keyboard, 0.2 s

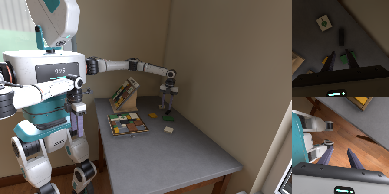R -306 474 690, 0 100 0, 71 0 -70, 60. L 200 479 1101, -1 100 -1, 95 1 -31, 42. Base. Camera 548, 3 35 94, 100 -9 0

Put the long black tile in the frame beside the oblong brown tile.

L> d19 f14 w34 e5
